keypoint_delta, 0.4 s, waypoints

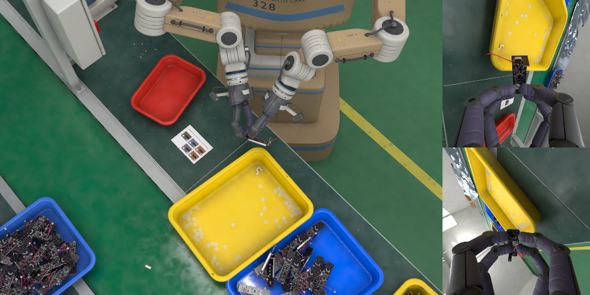R 4 1530 727, 14 57 -81, 36 73 58, 15, tips 0 -21 130, 0 11 131. L 23 1524 724, -51 70 -50, -34 -70 -63, 5, tips 0 12 130, 0 -9 130. Camera 2387, -4 91 41, 100 4 0

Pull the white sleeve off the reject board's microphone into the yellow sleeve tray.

R500500500506510508496489491t500504498i500494497 L535493487449484554447478549t500495497i500507496
